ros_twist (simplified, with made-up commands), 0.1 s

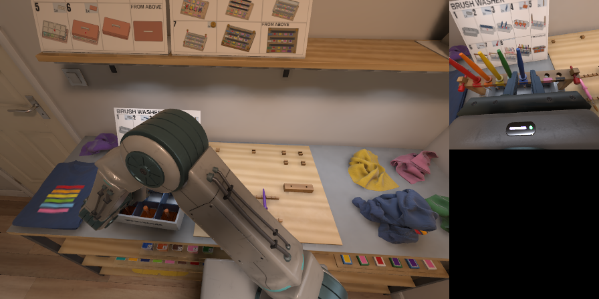R 409 461 220, 85 -8 -52, -9 -100 0, 26. Base. Camera 3 155 802, 69 3 -72, 5 -100 0

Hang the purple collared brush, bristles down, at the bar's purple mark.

twist: {linear: {x: 0.002, y: -0.210, z: 0.023}, angular: {x: -0.02, y: 0.70, z: 0.02}}
gripper: {position: 0.026}
cmd_vel: {linear: {x: 0.000, y: 0.000}, angular: {z: 0.00}}
